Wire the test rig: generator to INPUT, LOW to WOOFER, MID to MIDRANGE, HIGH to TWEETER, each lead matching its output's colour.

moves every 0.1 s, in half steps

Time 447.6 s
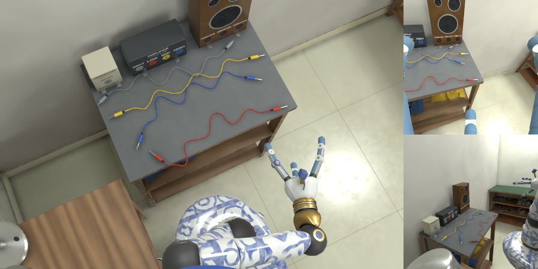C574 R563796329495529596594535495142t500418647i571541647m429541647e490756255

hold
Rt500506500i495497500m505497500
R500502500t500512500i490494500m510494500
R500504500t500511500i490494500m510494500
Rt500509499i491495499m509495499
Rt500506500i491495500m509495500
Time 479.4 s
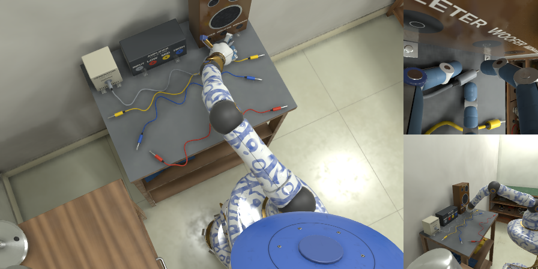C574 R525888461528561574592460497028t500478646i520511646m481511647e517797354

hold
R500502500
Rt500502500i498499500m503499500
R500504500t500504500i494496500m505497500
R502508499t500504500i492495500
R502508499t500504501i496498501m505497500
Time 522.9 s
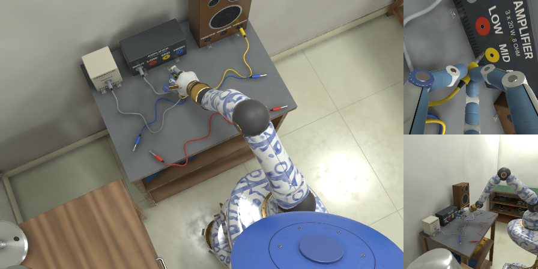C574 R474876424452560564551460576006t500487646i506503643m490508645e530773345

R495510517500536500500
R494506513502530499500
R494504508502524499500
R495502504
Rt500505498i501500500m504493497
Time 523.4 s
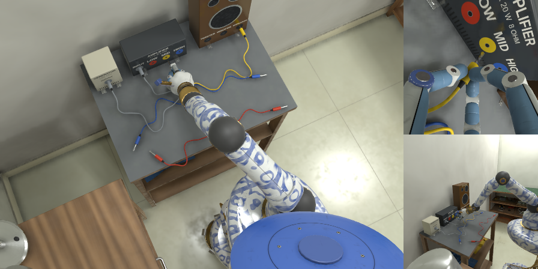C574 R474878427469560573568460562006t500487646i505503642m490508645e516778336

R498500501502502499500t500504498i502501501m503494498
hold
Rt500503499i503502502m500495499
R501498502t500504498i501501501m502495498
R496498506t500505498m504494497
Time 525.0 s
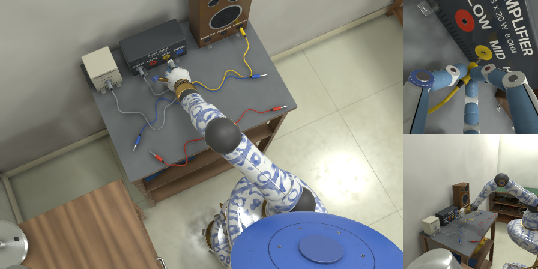C574 R471878431470560574568459561007t500486646i506504643m489508646e514781336

R495498515496496499500
R493496522496496499500
R492496524496496499500
R493498517t500506498m506495497
Rt500507497i498499499m508495496
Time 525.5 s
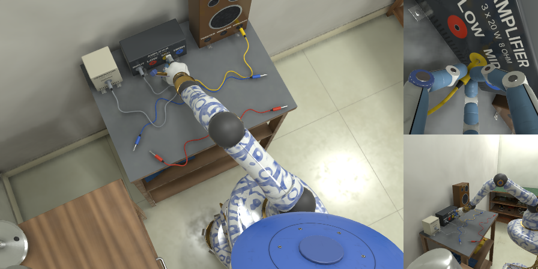C574 R469878435468563571566461564007t500486646i506504643m489507646e516782340

Rt500509496i496498498m509494495
Rt500509495i495497497m511492494
Rt500507496i497498498m508494495
Rt500502499i499500500m503498499
Rt500499500i501501500m499500500
Rt500498500i502501500m499501500
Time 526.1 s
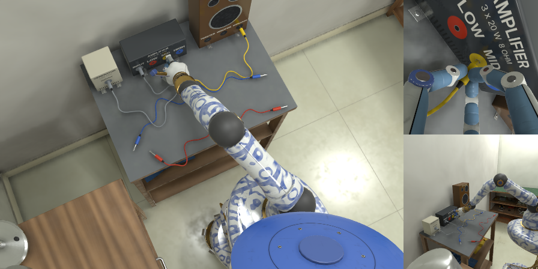C574 R469878435468563571566461564006t500486646i504503642m489508646e516782340

Rt500498500i503502501m498501500
R501500502t500498500i504502501m498501500
Rt500495500i507504501m495502500
Rt500495500i509505502
Ri508505503
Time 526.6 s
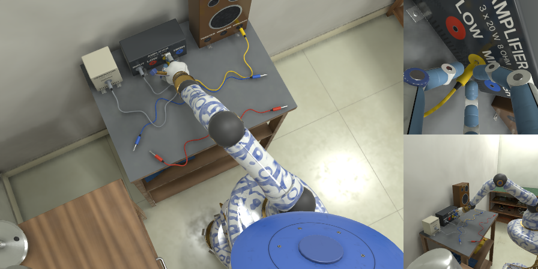C574 R469878436468563571566461564019t500480646i512507644m484510646e516782341

Rt500498501i506503503m498500501
Ri504502502
hold
R502496499
R503492497
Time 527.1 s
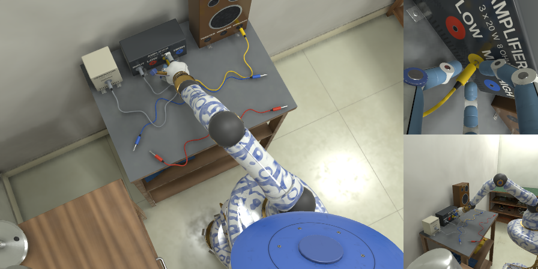C574 R470878436468563571566461564026t500478647i518510646m482511647e516782341

R504488494502502499500
R507482489507510502500
R512476485512516504500
R521474482517522505500
R529472481519528506500
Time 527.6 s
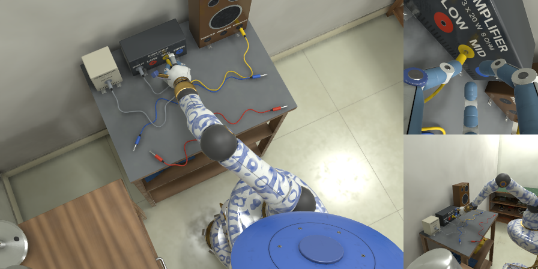C574 R474872432476555580575458551026t500478647i518510646m482511647e511780331

R536472481521530505500
R540474481522532503500e441538413
R545480484522532501500e442550414
R547482483522530501500e449556423
R550484486521530499500e455560433
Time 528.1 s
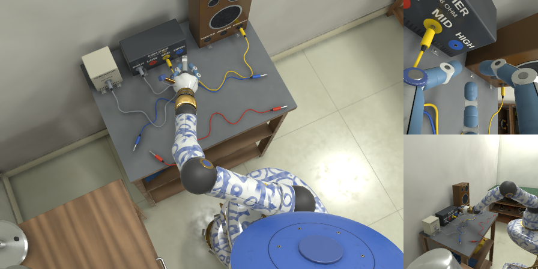C574 R486866428499538592587454520026t500478647i518510646m482511647e498789310

R551486488518532498500e464558447
R552492490516532498500
R552496490514530497500
R552498492511530496500
R555498493509532497500
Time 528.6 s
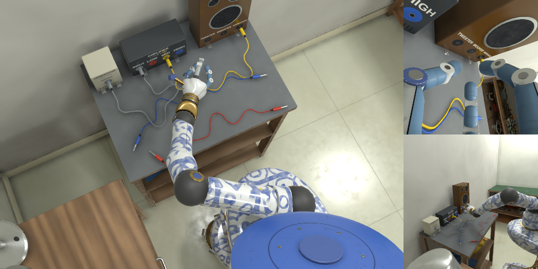C574 R501864425526526593587452489026t500478647i518510646m482511647e493797304

R553500494508532497500
R554502496506530498500
R552504498504530499500
R552506498500530500500e505502532
R552508498498530501500
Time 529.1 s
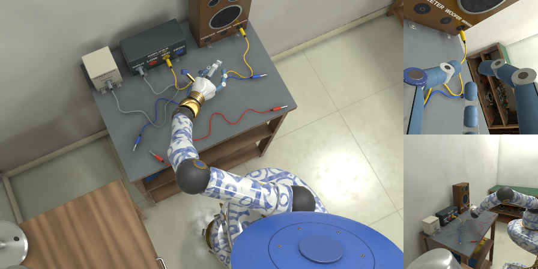C574 R516865424551523583580451464026t500478647i518510646m482511647e494797311

R552508498496530501500
R551510501495530504500
R552512503495530504500
R551516505494530506500
R551518505493530509500
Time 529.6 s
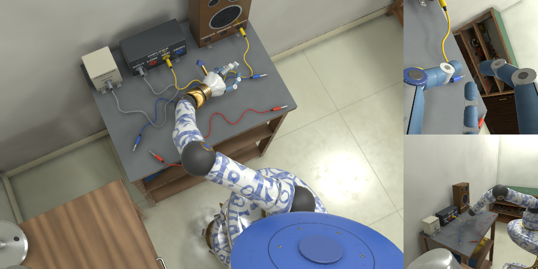C574 R531868424571529564568452445026t500478647i518510646m482511647e498796324

R549520508491530512500
R546524509491530512500
R544530510490528514500
R541532513491528516500e526512555
R533532514491530518500e529516558
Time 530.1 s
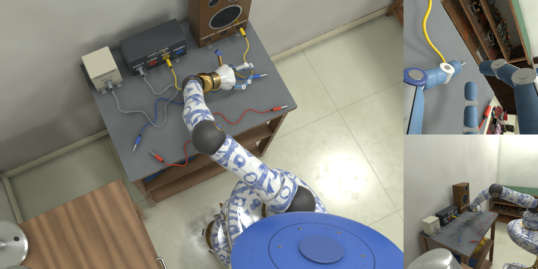C574 R543876426581543539557455431026t500478647i518510646m482511647e505798339

R522534513491530518500e539512562
R515530514492528520500e547508566
R511522513494528519500e551506560
R508516510495524517500e546508552
R505514507498518513500e537506538
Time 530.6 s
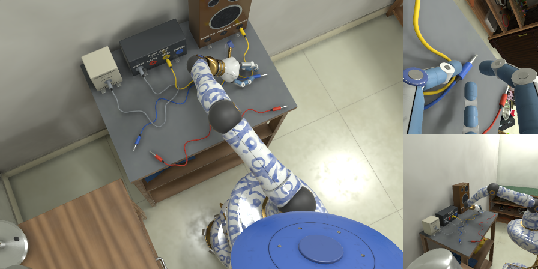C574 R546883429580557517546459421026t500478647i518510646m482511647e517801355

hold
R500502500499502503500
hold
hold
R511504500500504500500
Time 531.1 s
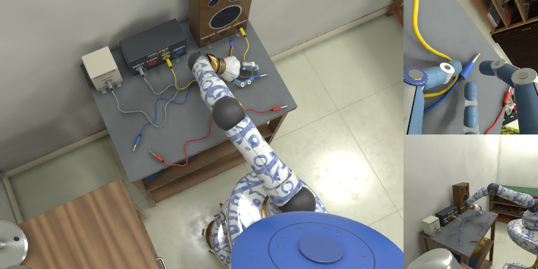C574 R547884429579560513544460420026t500478647i518510646m482511647e519801358

R521510499502506499500e514504514
R519518500502506499500e514508514
R513518500500506500500e512512515
R504512499500504500500e508508510
R504504499
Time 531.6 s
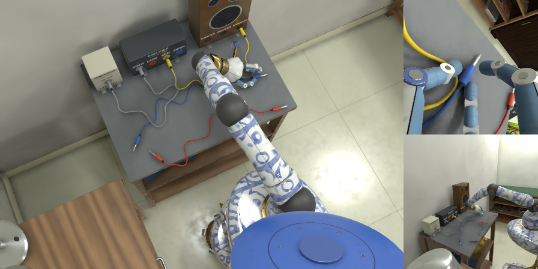C574 R550888429580559510540460417026t500479647i518510646m482511647e522803361

hold
Rt500499500
R502504499t500503500i498499500m503498500
R502506499t500505500i496498500m505497500
R502508499e506504506
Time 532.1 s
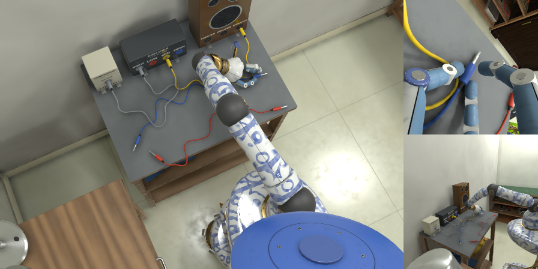C574 R550888429580560510540461417020t500483646i516509647m485510647e522803361

R501510497t500504500i496497500m499500499e512504511
R503510497t500504500i496497500m498500499
Rt500502499i496498498m505495498
R501504497t500504498i493496496m511492496
R501498496t500505497i492496495m512491495
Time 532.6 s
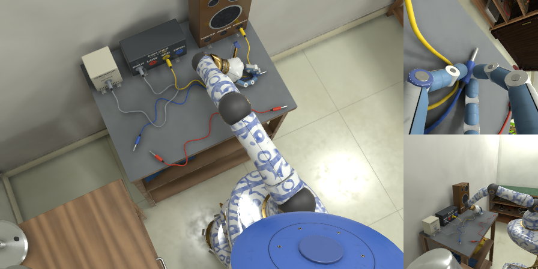C574 R550888429580559510539461417009t500486646i509505644m489508646e524803363

R501488496
R499476498
R497466499t500504499i502501502m504495498
R496466499t500502500i505503503m502497499
R494468500
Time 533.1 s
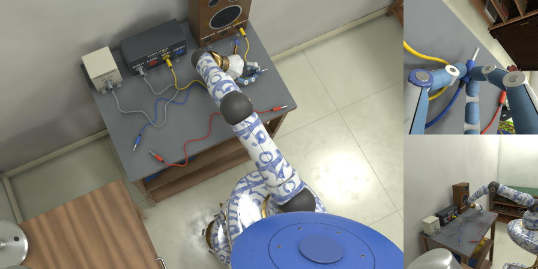C574 R550882429580560509540460417007t500485646i507504643m490508646e525799361

R496476499
R496484499
hold
hold
hold
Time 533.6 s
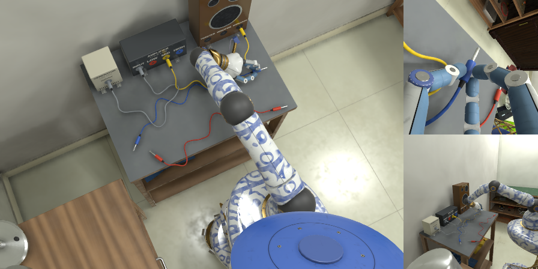C574 R549878429580559509540460417010t500485647i509506644m490508646e525797360

R499496498500490500500
R495490498500480500500
R490486497500472500500
R485486499500466500500
R479484501500464500500
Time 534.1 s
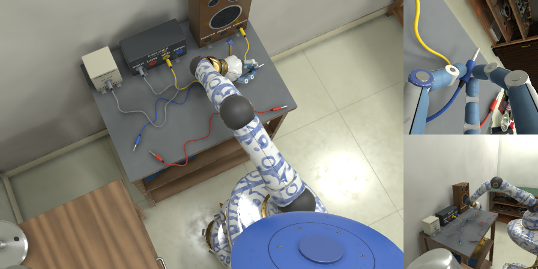C574 R546876429576559528558460429010t500485647i509506645m490508646e524789355

R473484501500464500500
R470486504500464500500
R467488508500464500500
R467492508500464500500
R465494508500464500500
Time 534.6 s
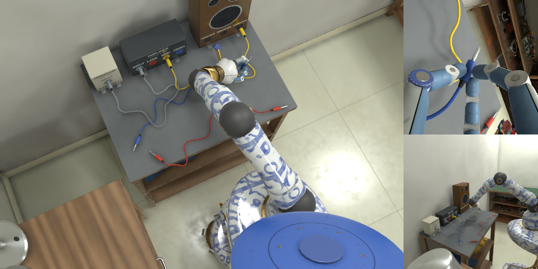C574 R537873431562559552578460453010t500485647i509506645m490508646e523780347

R466494512500466500500e493482475
R466496512500466500500
R466500512500464500500
R469500513501464502500
R467502516501464502500t500503498m502496498
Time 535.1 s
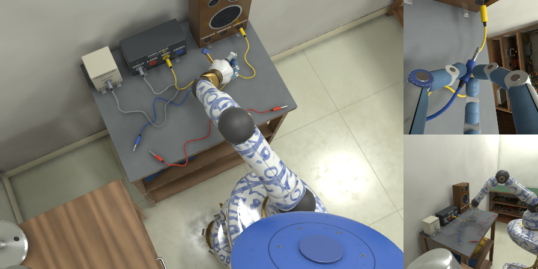C574 R528872435543559568589460478010t500485647i509506645m490508646e522776341

R467502516500464500500m502496499
R470506517500464500500
R471506519500464500500
R473508520500464500500i499499500m503496498
R476512521501464502500t500504498i498499499m505496497
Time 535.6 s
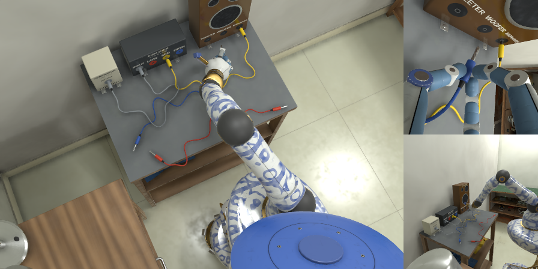C574 R518874441516559580591459512009t500485646i509505645m490508646e522776340

R480514520501464502500t500505498i497498498m506495496
R483514519500464500500t500506498i497498498m506494496
R489512517500464500500t500506497i497498498m506494496
R490508514501464502500t500506497m507493496
R493504511501470504500t500507497i498499499
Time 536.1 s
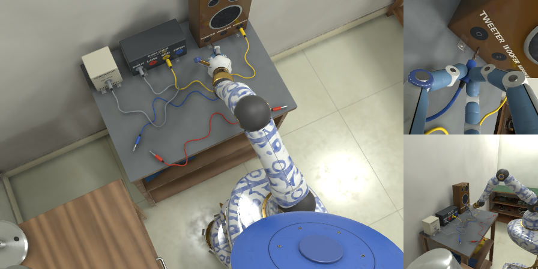C574 R514878445490559580582459540005t500486646i505503642m492508645e533775350

R497502510501476502500
R498500507501486502500
R499498503
Rt500504498i502501501m504494497
Rt500502499i504503503m501496499
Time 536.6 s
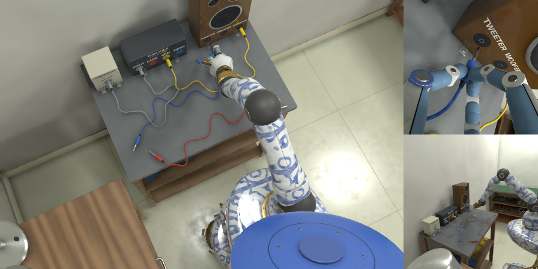C574 R513878446483558580579460547006t500486646i506503642m492508646e540775354

Rt500503499i503502502m503495498
R496500508t500504498i500500501
R492500513t500505498i499499499m505494497
R492498513
R494498508
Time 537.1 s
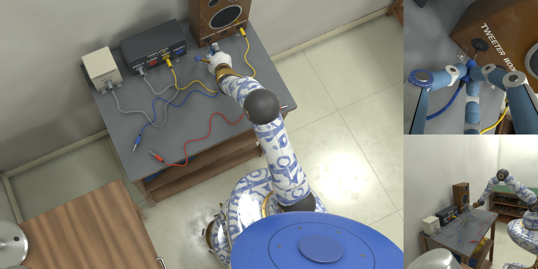C574 R512878448483558579579460547006t500486646i507504643m491508646e539776354

R498498505
R499500503
hold
hold
R500500500
R499502503
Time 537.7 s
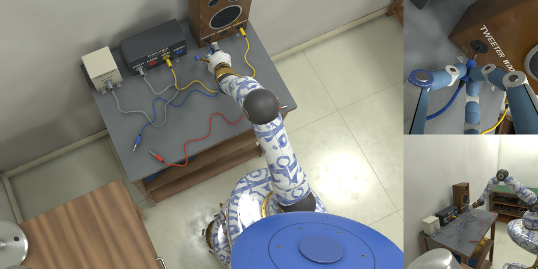C574 R511878449483558580579460547006t500485646i507503643m492508646e539776354

R499502504
R502502506
R499500509497502499500
R492498513495504498500
R486496520495502498500
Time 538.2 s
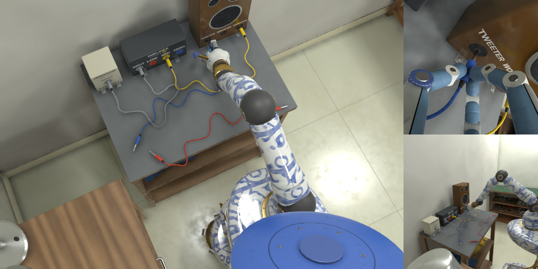C574 R510878451484560578579460546006t500485646i507503643m492508646e537777355

R487498524497502497500
R491498518t500506498i499500500m505494497
R496500508t500506497i497499499m506494496
Rt500503499i499500500m504495498
Rt500504498i498499499m505495496
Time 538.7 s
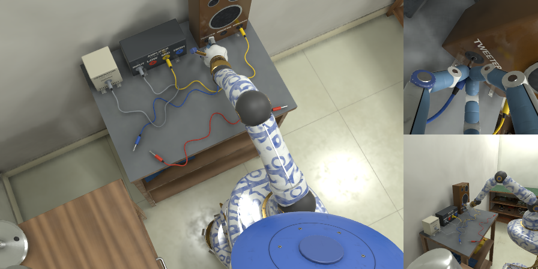C574 R509878454486561578579460546002t500489645i506503643m493506645e534779354

Rt500501499i500501500m503496497
R502502499504496501500t500499500i502502501m500498499
R503502497510494503500t500495501i506504503m495501501
R506502494515490505500t500493502i509506503m491502502
R509504488519486506500t500493502m491503502
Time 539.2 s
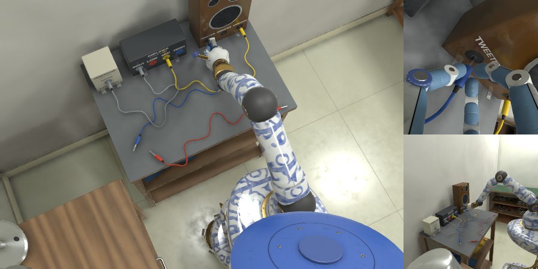C574 R509878453480554582577457547015t500484646i513507646m488508646e539779357

R512508481522484507500m493502501
R513512476522482507500t500499500m497501500
R514516474522482509500m500501500
R514518474522484509500
R512518479520484510500
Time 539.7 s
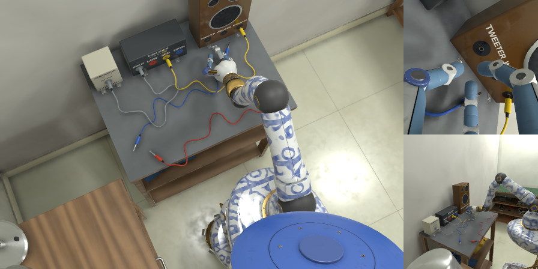C574 R513881447464534587573453549021t500482646i516509646m484510647e547784364

R507516485516486509500
R506510494510492505500
Rm500499500
hold
hold
